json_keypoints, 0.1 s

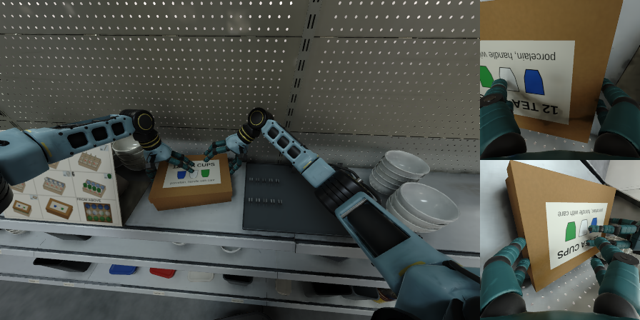R 589 -3 107, -1 66 -75, 0 75 66, 100, tips 19 -58 131, 19 58 131, -19 58 131, -19 -58 131. L 589 185 80, 0 -15 -99, -1 99 -15, 112, tips 19 62 130, 19 -81 123, -19 -81 123, -19 62 130. Base. Head -8 42. Camera 138 -11 524, 73 -11 -67, -15 -99 0
{"right": {"points": [589.9, -81.7, 197.0, 589.2, -48.0, 67.1, 589.0, 42.4, 146.0], "thumb": [18.7, -58.0, 131.4], "index": [18.6, 58.2, 131.1], "middle": [-18.6, 57.8, 130.9], "ring": [-18.6, -58.0, 131.4]}, "left": {"points": [589.1, 203.3, 198.4, 588.4, 250.4, 69.9, 589.2, 120.2, 89.6], "thumb": [18.6, 62.3, 129.6], "index": [18.6, -81.3, 123.3], "middle": [-18.6, -81.2, 123.2], "ring": [-18.6, 62.5, 129.7]}, "base": [0.0, 0.0, 0.000], "head": [-0.148, 0.735]}

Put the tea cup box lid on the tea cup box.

{"right": {"points": [590.7, -79.6, 196.4, 589.7, -46.7, 66.7, 589.7, 43.5, 143.9], "thumb": [18.6, -57.3, 131.6], "index": [18.6, 57.6, 131.6], "middle": [-18.6, 57.6, 131.3], "ring": [-18.6, -56.5, 131.0]}, "left": {"points": [589.8, 204.9, 193.9, 588.8, 250.3, 64.8, 589.7, 120.4, 86.3], "thumb": [18.7, 59.6, 130.3], "middle": [-18.6, -81.6, 123.5], "ring": [-18.6, 59.7, 130.5]}, "base": [0.1, 0.0, 0.000]}
